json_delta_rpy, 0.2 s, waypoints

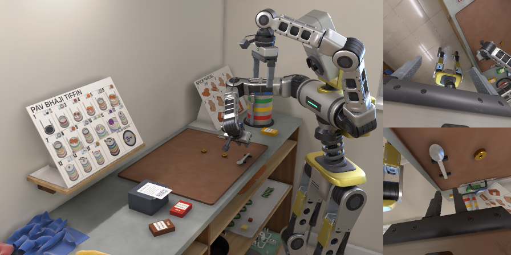R 312 -227 97, -49 -51 -71, 71 -70 1, 26. L 389 110 507, 0 0 -100, 0 -100 0, 110. Base. Camera 1001 1452 928, -24 -89 -38, -97 26 0

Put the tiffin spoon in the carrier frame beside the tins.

{"right": {"position": {"x": -0.1, "y": 0.1, "z": -0.1}, "rotation": {"roll": 0.3, "pitch": 0.0, "yaw": 0.0}}, "left": {"position": {"x": -0.2, "y": -0.3, "z": 0.2}}}
